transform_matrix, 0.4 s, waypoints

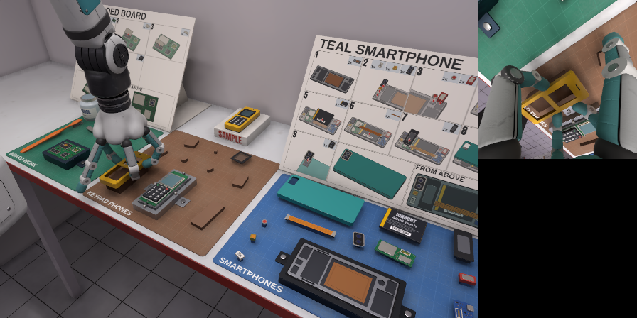R 473 -9 28, 1 0 -100, -22 -97 0, 51, tips 0 -34 136, 100 -32 139, 20 27 134, -19 27 134, -104 -34 137. Camera -36 -399 472, 78 22 -58, 26 -96 -1
matrix: 0.975 -0.224 0.006 0.473 -0.224 -0.975 0.003 -0.009 0.005 -0.004 -1.000 0.028; gripper: 0.051; thumb: 0.000 -0.034 0.136; index: 0.100 -0.032 0.139; middle: 0.020 0.027 0.134; ring: -0.019 0.027 0.134; little: -0.104 -0.034 0.137

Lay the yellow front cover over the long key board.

matrix: 0.971 -0.241 0.007 0.463 -0.241 -0.970 0.011 -0.043 0.004 -0.012 -1.000 0.055; gripper: 0.036; thumb: 0.000 -0.031 0.135; index: 0.098 -0.032 0.140; middle: 0.019 0.025 0.133; ring: -0.019 0.025 0.133; little: -0.105 -0.034 0.137
